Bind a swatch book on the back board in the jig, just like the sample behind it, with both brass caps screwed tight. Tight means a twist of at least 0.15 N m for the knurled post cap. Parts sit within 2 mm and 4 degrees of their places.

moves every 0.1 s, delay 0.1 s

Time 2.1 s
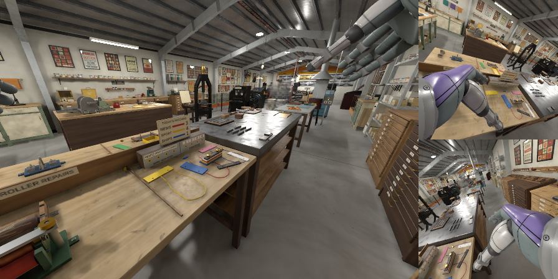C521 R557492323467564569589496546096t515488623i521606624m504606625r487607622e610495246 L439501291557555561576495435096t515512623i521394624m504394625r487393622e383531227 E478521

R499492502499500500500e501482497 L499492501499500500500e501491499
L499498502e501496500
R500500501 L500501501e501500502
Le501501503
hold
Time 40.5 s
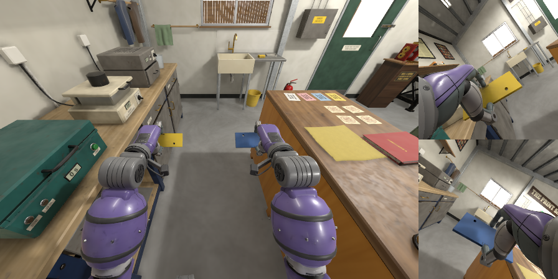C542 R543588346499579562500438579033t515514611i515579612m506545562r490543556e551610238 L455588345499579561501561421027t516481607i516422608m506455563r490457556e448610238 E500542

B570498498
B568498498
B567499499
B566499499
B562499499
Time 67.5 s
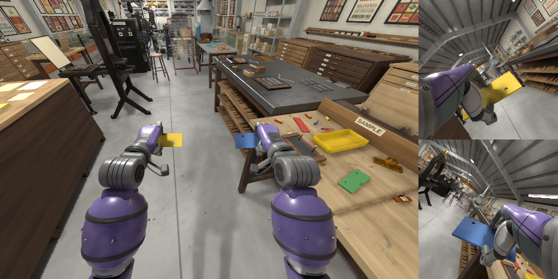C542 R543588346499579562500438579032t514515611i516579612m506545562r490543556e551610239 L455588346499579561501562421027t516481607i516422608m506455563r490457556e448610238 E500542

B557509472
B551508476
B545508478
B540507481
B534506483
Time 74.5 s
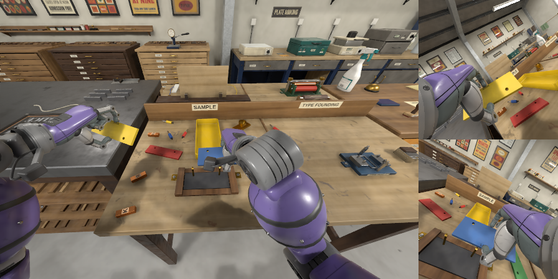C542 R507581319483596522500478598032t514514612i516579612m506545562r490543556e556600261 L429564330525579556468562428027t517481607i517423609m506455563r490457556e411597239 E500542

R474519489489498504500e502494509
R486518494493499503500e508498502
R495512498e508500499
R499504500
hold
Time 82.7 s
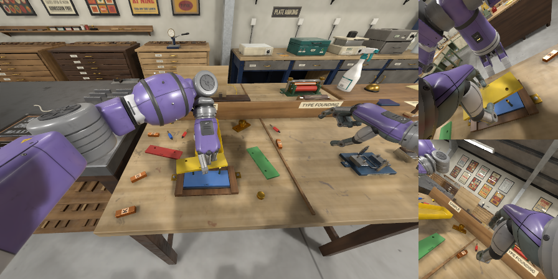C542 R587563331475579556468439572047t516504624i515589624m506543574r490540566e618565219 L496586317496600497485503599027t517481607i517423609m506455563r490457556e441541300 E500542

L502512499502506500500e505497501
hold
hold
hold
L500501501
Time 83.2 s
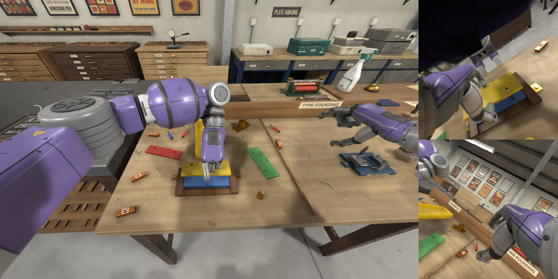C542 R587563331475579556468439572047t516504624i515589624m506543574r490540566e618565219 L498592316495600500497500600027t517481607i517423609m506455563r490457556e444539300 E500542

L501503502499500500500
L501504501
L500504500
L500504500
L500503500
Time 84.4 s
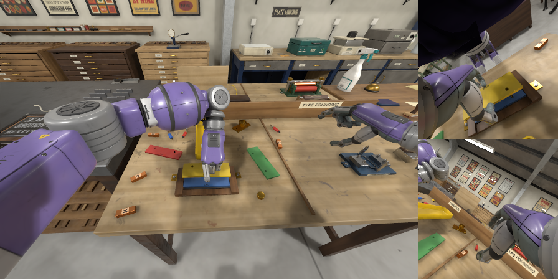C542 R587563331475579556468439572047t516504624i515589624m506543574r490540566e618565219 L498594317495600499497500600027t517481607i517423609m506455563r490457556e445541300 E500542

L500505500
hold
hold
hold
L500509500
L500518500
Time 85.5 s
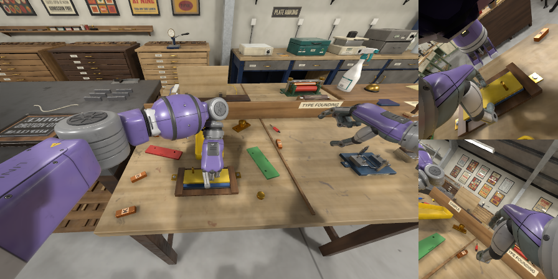C542 R587563331475579556468439572047t516504624i515589624m506543574r490540566e618565219 L498603317496600499497501600027t517481607i517423609m506455563r490457556e446545300 E500542

hold
Lt501489496i501512496
L500499500t500496499i500504499
Lt500501500i500500501
L500498500i500499503
L500498500t499502501i500498504
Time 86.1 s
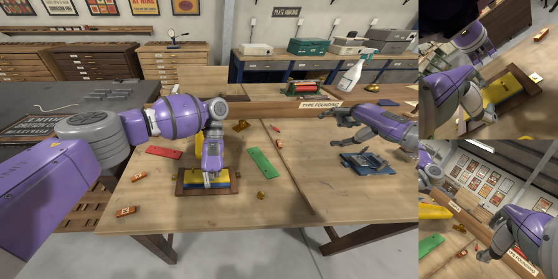C542 R587563331475579556468439572047t516504624i515589624m506543574r490540566e618565219 L498603317496600499497500600029t517483607i516422609m506455563r490457556e446545300 E500542

L500497500t499503502i500498504
L500496500t499506506i500495508m500500502r500501502
L500494500t499506507i499496505m500501506r500501505
L500493500i499498501r500502506
L500491500m500500506r500501506
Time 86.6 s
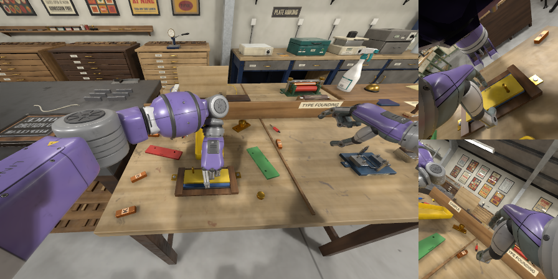C542 R587563331475579556468439572047t516504624i515589624m506543574r490540566e618565219 L498600317496600499497500600038t515489614i516416618m506456567r490459559e445545300 E500542

L500487500t500501501i500499499m500500506r500501505e499490502
L499481500i500499500
R500500500 L498476501500499500500r500500502
L494473505500491500500
L488475508500482500500
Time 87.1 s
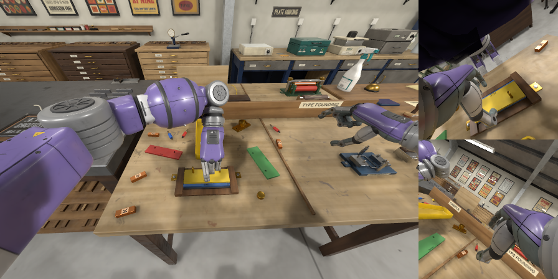C542 R587563331475579556467439572047t516504624i515589624m506543574r490540566e618565219 L497590317496600500494500600040t515491616i515416617m506456574r490460566e444539300 E500542

L484482511500475500500
L482490513500471500500e468495493
L482496513500470499500e467497492
L482499512500471499500e467499490
L483501511500471499500
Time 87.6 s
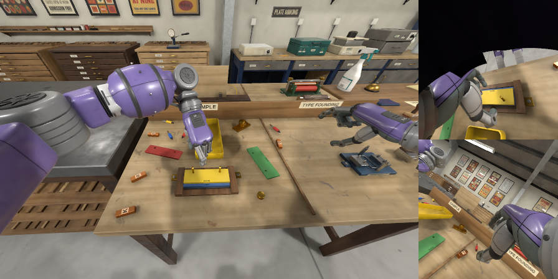C542 R587563331475579556468439572047t516504624i515589624m506543574r490540566e618565219 L488583323497600498447500585040t515491616i515416617m506456574r490460566e429536298 E500542

L484501511500471500500
L485501510500471500500
L485500510500470500500
L485500510501470499500e471497484
L485500510501471500500e473495483
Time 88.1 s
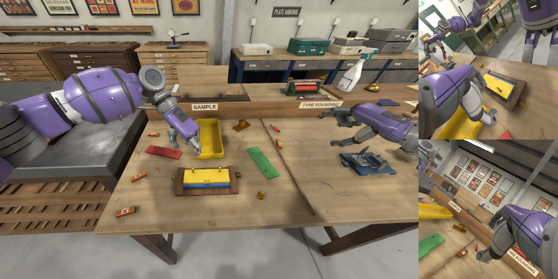C542 R587563331475579556468439572047t516504624i515589624m506543574r490540566e618565219 L480583329499600497409500542040t515491616i515416617m506456574r490460566e413537291 E500542

L485500510501470500500e475496483
L486500509500471500500e477497483
L485500510500471500500e479496483
L485500510501471500500e480495482
L486500510501471500500e483493484
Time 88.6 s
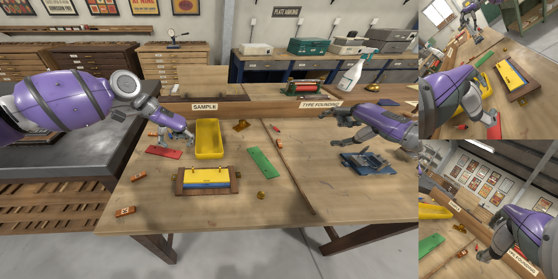C542 R587563331475579556467439572047t516504624i515589624m506543574r490540566e618565219 L471583335500600498401500487040t515491616i515416617m506456574r490460566e400534282 E500542

L485500510500470500500
L485500510500470500500
L485500510501470500500
L484500510501471500500
L483500511500471501500
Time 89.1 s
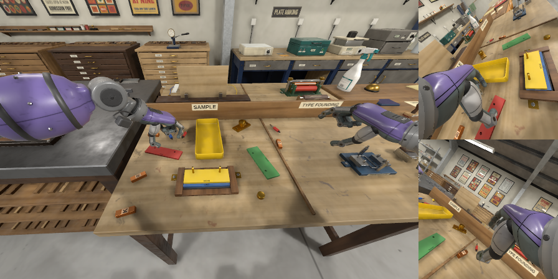C542 R587563331475579556468439572047t516504624i515589624m506543574r490540566e618565219 L463584340501600499423500436040t515491616i515416617m506456574r490460566e392531274 E500542

L482503512500470501500e497493496
L482507513500470501500
L484514512500472500500
L486521510500477500500
L491524506500486500500
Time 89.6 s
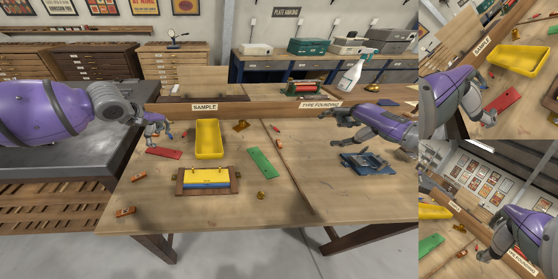C542 R587563331475579556468439572047t516504624i515589624m506543574r490540566e618565219 L454588347501600499467499406040t515491616i515416617m506456574r490460566e391530272 E500542

L496522503
L499513501
hold
hold
hold
hold
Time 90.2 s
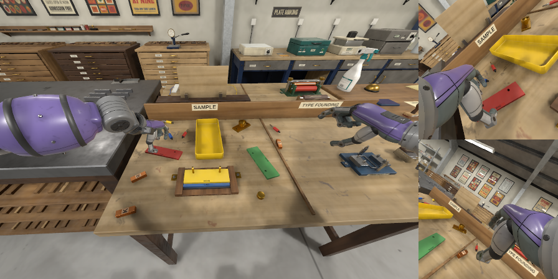C542 R587563331475579556468439572047t516504624i515589624m506543574r490540566e618565219 L452595348501600499474500403040t515491616i515416617m506456574r490460566e391534273 E500542

L500508499501500501500
L499517499
L499520499
L500518500
L500514500e502503502
L500511500
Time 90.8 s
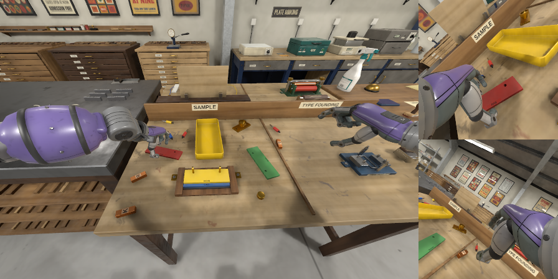C542 R587563331475579556468439572047t516504624i515589624m506543574r490540566e618565219 L452603348500600500474500403040t515491616i515416617m506456574r490460566e392537274 E500542

hold
L500502500
hold
hold
L500504500t500495493i500505493
L500507500
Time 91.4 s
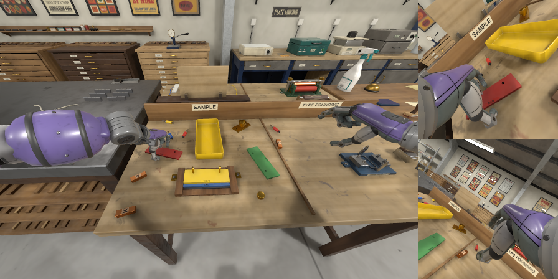C542 R587563331475579556468439572047t516504624i515589624m506543574r490540566e618565219 L452606348500600500474500403039t515491615i515416616m506456574r490460566e392538274 E500542

L500508500t501495493i501504492
L500505500t501496496i501504496
Lt501495498i501505498
Lt501495499i500505500
Lt501495500i500505501
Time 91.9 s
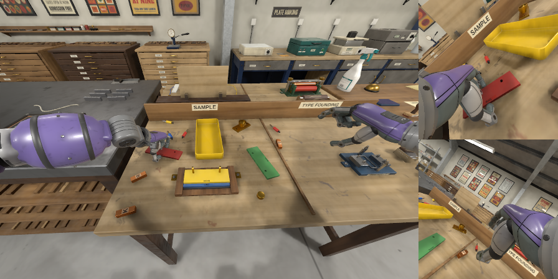C542 R587563331475579556468439572047t516504624i515589624m506543574r490540566e618565219 L452608348500600500474500403027t516482606i516424607m506456574r490460566e393539274 E500542

Li501505501
Lt500499500i500502500
Lt500494498i501507497m500500498r500500498
L500498499t501488496i502511495m500500497r500500497
L500494500t501488497i502512496m500500497r500500497
L500489501t501486497i502514496m500500497r500500497
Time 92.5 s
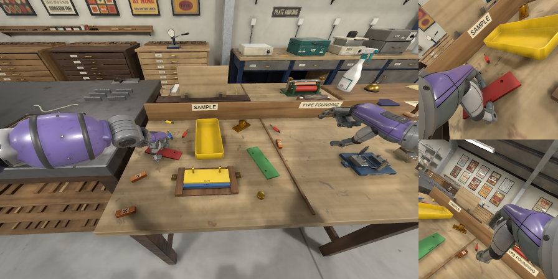C542 R587563331475579556468439572047t516504624i515589624m506543574r490540566e618565219 L452608348500600500474500403023t517479606i517427607m506456571r490460564e392539274 E500542

L500486500t501486496m500500497r500500497
L500482500m500500497r500500497
L501475500i502514495m500500497r500500497
L503466498e498483499
L507461494500499500500m500500497r500499497
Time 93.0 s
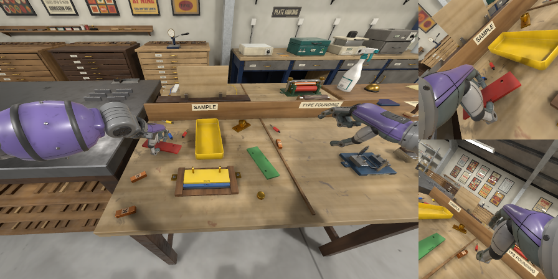C542 R587563331475579556468439572047t516504624i515589624m506543574r490540566e618565219 L452597347500600500474500403023t517479607i517427608m506456567r490459559e392535273 E500542

L519468486500497500500
L532479479500495500500
L539491474500493501500m500499498r500499499
L540498473500492501500
L541500472500492500500e524497522
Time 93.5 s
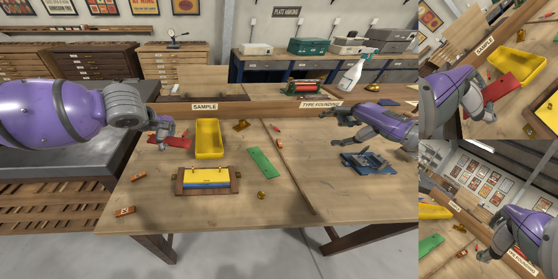C542 R587563331475579556467439572047t516504624i515589624m506543574r490540566e618565219 L466584337499600501483501401023t517479607i517428608m506456563r490458556e394529276 E500542

L541501472500492499500e529496524
L541501472499492500500
L540502473499492500500
L538504474500493500500
L533510477500495500500
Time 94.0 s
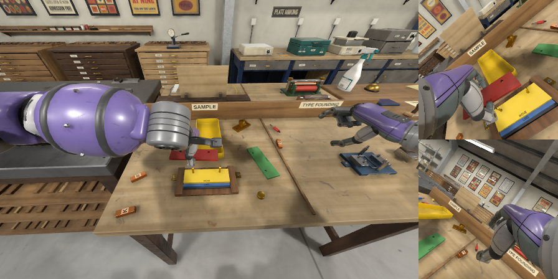C542 R587563331475579556468439572047t516504624i515589624m506543574r490540566e618565219 L489585322500600501498501400023t517479607i517428608m506455563r490458556e411528290 E500542

L521515486500497500500e525507512
L509518494499498500500
L502511499
hold
hold
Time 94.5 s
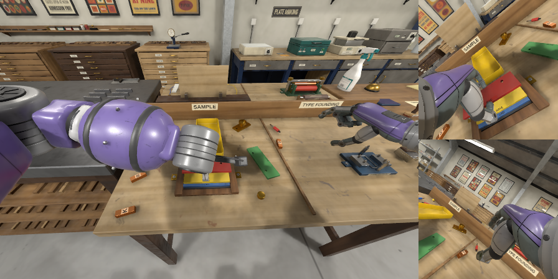C542 R587563331475579556467439572047t516504624i515589624m506543574r490540566e618565219 L497591317499600500503500400023t517479607i517428608m506455563r490458556e423532296 E500542

hold
L499503501500501499500
L499505502
L499505501
L500504500501500499500
L500504500
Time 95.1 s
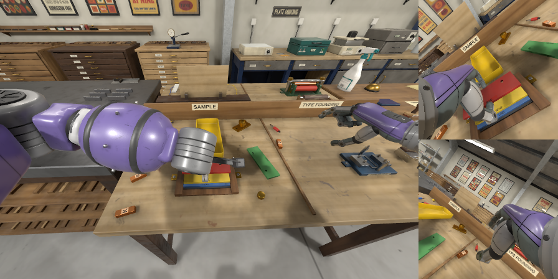C542 R587563331475579556468439572047t516504624i515589624m506543574r490540566e618565219 L496593317500600500502500400023t517479607i517428608m506455563r490458556e422533295 E500542

L500504500500500500500
hold
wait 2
L500501500
L500502500
L500504499
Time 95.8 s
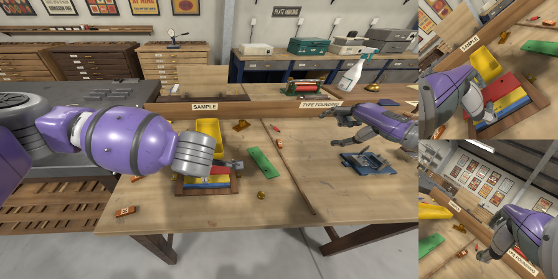C542 R587563331475579556468439572047t516504624i515589624m506543574r490540566e618565219 L496595317501600501502501400023t517479607i517428608m506455563r490458556e421535295 E500542

L500505499
hold
hold
hold
L500506501
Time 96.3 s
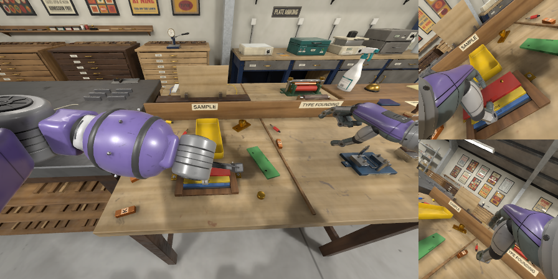C542 R587563331475579556468439572047t516504624i515589624m506543574r490540566e618565219 L496596317501600500502500400023t517479607i517428608m506455563r490458556e422536295 E500542

L500512501
L500512500
L500509499
L500505500
hold
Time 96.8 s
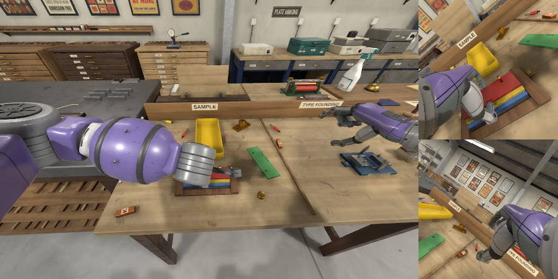C542 R587563331475579556468439572047t516504624i515589624m506543574r490540566e618565219 L496601317501600500502500400023t517479607i517428608m506455563r490458556e422539295 E500542

hold
R489501501500502500500 Lt500489497i502511496r500499500
R476502503500505500500 Lt500496499i501504499r500499500
R464504503500509500500e496506509 Lt500501500i500499500r500501500
R456504504500512500500e488523519 Lt500502500r500501500
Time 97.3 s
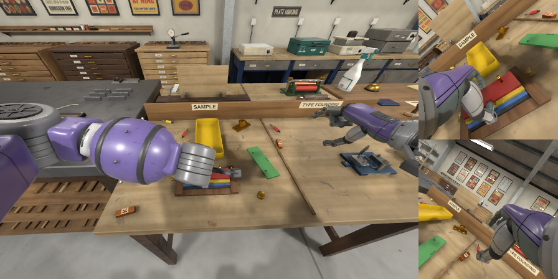C542 R580564332478580556471439574047t516504624i515589624m506543574r490540566e619564219 L496602317501600501502500400023t516480607i517427608m506455563r490457556e422539295 E500542

R452502505500514500500e478536532 L500499500t499502500i499498500
R450502506500516500500e468543544 L500498500t499502500i499498500
R451501506501516500500 L500495500t499506502i499494501m500500502r500500502
R452501506501515500500 L500492500t499505503i499494503m500501506r500501505
R460501504501511499500 L500489500i499496502m500502507r500501505
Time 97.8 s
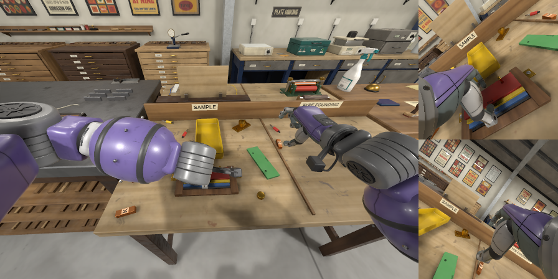C542 R554566335494579561493439579047t516504624i515589624m506543574r490540566e605583238 L496600317501600501502501400032t515485608i516422609m506455564r490458557e422539295 E500542

R471501503500507499500 L500488500t500501501m500501507r500501506e500489501
R485501502 L500482500501500500500m500500505r500501505
R495501501500501500500 L499475500502500501500m500499504
L490468503507500501500r500500502
L479464507513500500500m500500501
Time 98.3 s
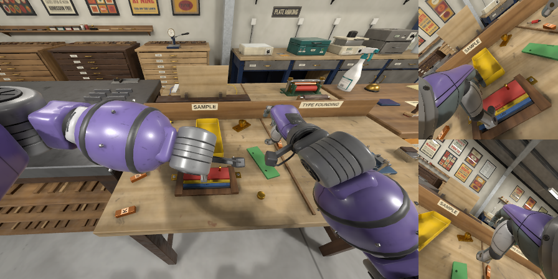C542 R544566336500579561500439579047t516504624i515589624m506543574r490540566e590591252 L495590318500600504502504400034t515487610i515419610m506456573r490460565e421533295 E500542

L467468512517500500500r500500501e468483483
L459476516520501501500
L455480517522501501500
L455482517522500500500
L456483517520500500500e459505462
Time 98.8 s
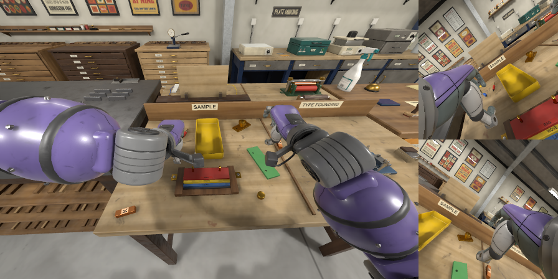C542 R544566336500579561500439579047t516504624i515589624m506543574r490540566e590591251 L475574327500592539501539408034t515487610i515419610m506456574r490460566e403527284 E500542

L459484517518501500500e463503460
L465486515514501500500e473503465
L474490510509500500500
L486494506
hold
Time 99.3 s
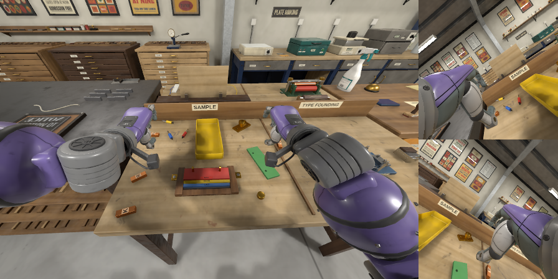C542 R544566336500579561500439579047t516504624i515589624m506543574r490540566e590591251 L457567335500579561500561421034t515487610i515419610m506456574r490460566e385529265 E500542

L500500501
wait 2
R500501500 L500501500
Re501496494 Le501497501
R500501500e501492490 L500501500e502493501
Re501489486 Le503491501
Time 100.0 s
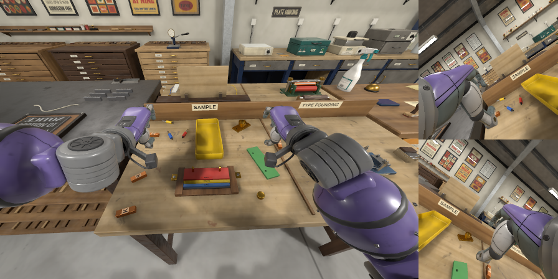C542 R544567336500579561500439579047t516504624i515589624m506543574r490540566e590591251 L456567336500579561500561421034t515487610i515419610m506456574r490460566e385530264 E500542

R500503500e500488484 L500502500e503490501
Re499486482 L500502500e504487501
Re499483482 Le505486501
Re499482482 L500501500500500500500e505486500
R500501499e498482483 Le506486500
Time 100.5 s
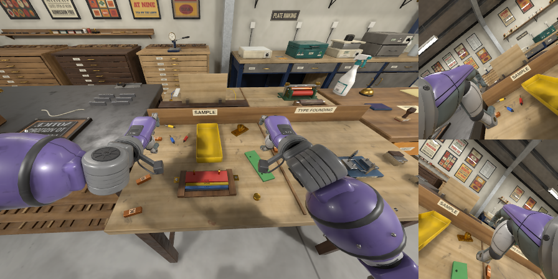C542 R544577340500579561500439579047t516504624i515589624m506543574r490540566e590594246 L456578339500579561500561421034t515487610i515419610m506456574r490460566e387533268 E500542

R500500499e498484486 Le506486500
Re498486489 L500500500e505488499
R500500500e498489491 Le504491499
Re498492495 L500499500
R499499500
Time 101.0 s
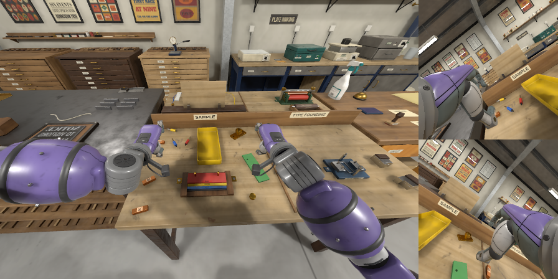C542 R544587346500579561500439579047t516504624i515589624m506543574r490540566e589596245 L456588345500579562500562421034t515487610i515419610m506456574r490460566e390537274 E500542

hold
R500499500
L500498500501500500500
hold
L500499500
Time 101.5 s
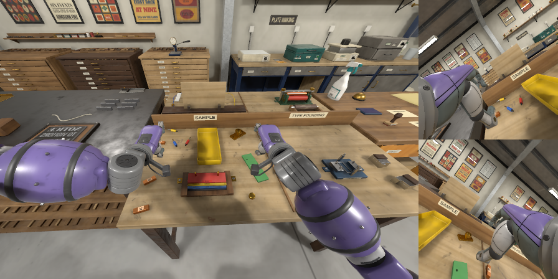C542 R544588346500579561500439579047t516504624i515589624m506543574r490540566e589596245 L456589346500579562500562421034t515487610i515419610m506456574r490460566e390537274 E500542

Le498507496
Le495518490
Le495525487
Le496526487
Le497526487
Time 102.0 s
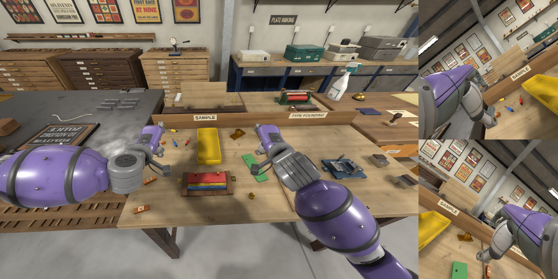C542 R544589347500579561500439579047t516504624i515589624m506543574r490540566e589596245 L456589346500579562500562421034t515487610i515419610m506456574r490460566e388544271 E500542

Le498526487
Le500525488
Le501525488
Le503525487
Le505526487
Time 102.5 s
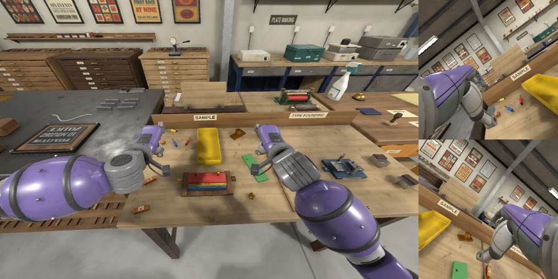C542 R544588346500579561500439579047t516504624i515589624m506543574r490540566e589596245 L456589346500579562500562421034t515487610i515419610m506456574r490460566e388558264 E500542

Le506527486
L500501500500500500500e508529486
Le510528486
Le513530485
Le517531484
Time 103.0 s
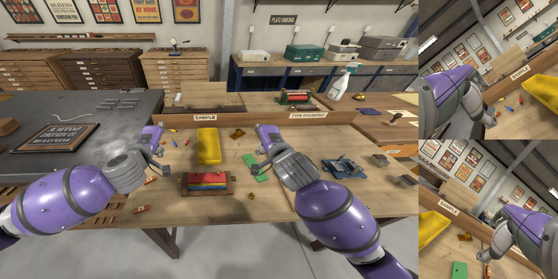C542 R544589346500579561500439579047t516504624i515589624m506543574r490540566e589596245 L456589346500579561500561421034t515487610i515419610m506456574r490460566e392573257 E500542

Le520533484
Le524532484
Le528533483
Le532531484
Le535530485
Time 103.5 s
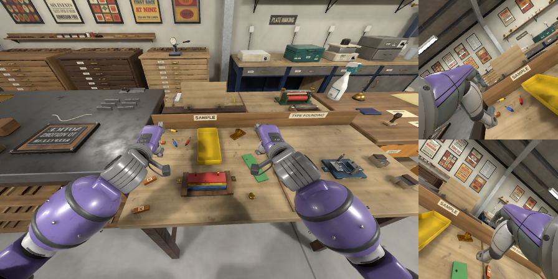C542 R544588346500579561500439579047t516504624i515589624m506543574r490540566e589596245 L456589346500579562500562421034t515487610i515419610m506456574r490460566e403591248 E500542

Le540528486
Le542525487
L500500499e545522488
Le532514492
L500500500
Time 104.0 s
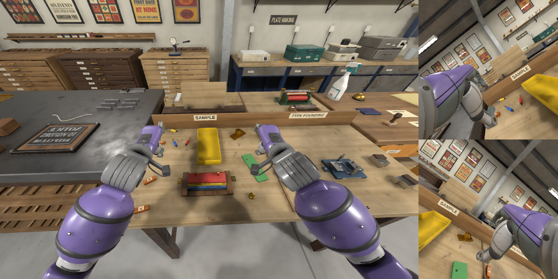C542 R544589346500579561500439579047t516504624i515589624m506543574r490540566e589596245 L456589346500579562500562421034t515487610i515419610m506456574r490460566e425605240 E500542

hold
hold
hold
Re497502499
Re486510495
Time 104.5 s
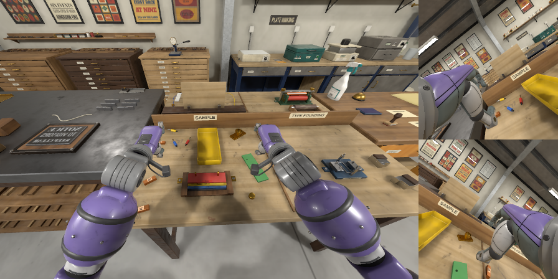C542 R544588346500579561500439579047t516504624i515589624m506543574r490540566e589596245 L456589346500578562500562422034t515487610i515419610m506456574r490460566e428606239 E500542

Re473517492
Re467519491
Re465518492
Re464515493
Re462513494
